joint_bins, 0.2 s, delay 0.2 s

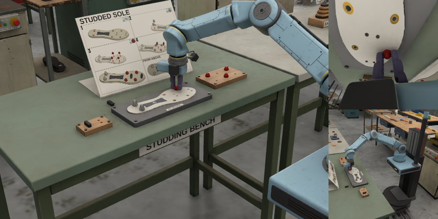R joints 9 61 38 63 -59 79 -108, 715 86 918, 0 0 -100, 92 39 0, 16. Torso joints 528. Base. Camera -480 1065 1608, 71 -54 -45, -62 -79 -3

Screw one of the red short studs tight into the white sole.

122 124 115 129 142 123 202 0 128 128 128 128
